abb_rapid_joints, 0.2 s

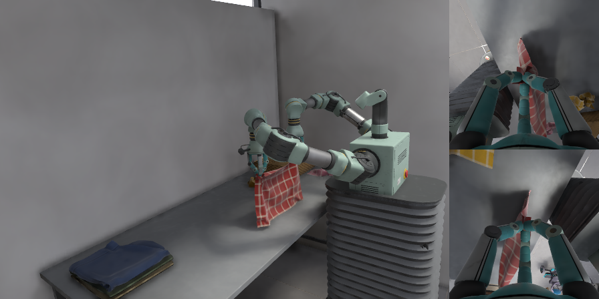R joints 125 13 -100 94 -90 105 58, 431 -1 1047, 0 0 -100, -97 24 0, 1, tips 0 -9 146, 8 2 145, -6 6 146. L joints 134 57 -112 104 -108 124 18, 424 341 1045, 0 0 -100, 96 28 0, 3, tips 0 5 147, 8 -7 146, -11 -6 143. Torso joints 254. Base. Camera -368 1459 1492, 64 -73 -24, -76 -64 -8
T_ROB_R: MoveAbsJ [124.9,12.9,-99.6,94.0,-89.5,105.1,57.7], vmax, fine, tool0;
T_ROB_R: g_MoveTo 0.8;
T_ROB_R: Set_thumb [0.0,-8.7,146.4];
T_ROB_R: Set_index [7.8,2.3,144.6];
T_ROB_R: Set_middle [-5.7,6.1,145.7];
T_ROB_L: MoveAbsJ [134.0,57.4,-112.3,104.0,-107.5,124.0,17.5], vmax, fine, tool0;
T_ROB_L: g_MoveTo 3.0;
T_ROB_L: Set_thumb [0.0,4.7,147.0];
T_ROB_L: Set_index [8.2,-7.4,146.2];
T_ROB_L: Set_middle [-11.4,-5.7,143.2];
Set_torso [254.3];
Set_base [0.0,0.0,0.0];

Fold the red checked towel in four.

T_ROB_R: MoveAbsJ [122.8,11.9,-101.6,90.1,-90.9,104.2,54.8], vmax, fine, tool0;
T_ROB_R: g_MoveTo 44.1;
T_ROB_R: Set_thumb [0.0,23.6,121.2];
T_ROB_R: Set_index [-29.3,-17.1,108.6];
T_ROB_R: Set_middle [29.6,-17.2,107.4];
T_ROB_L: MoveAbsJ [130.4,55.5,-112.2,100.1,-107.9,121.0,16.9], vmax, fine, tool0;
T_ROB_L: g_MoveTo 41.6;
T_ROB_L: Set_thumb [0.0,-29.3,119.9];
T_ROB_L: Set_index [-28.9,17.2,107.4];
T_ROB_L: Set_middle [20.1,11.6,115.0];
Set_base [0.0,-0.1,0.0];
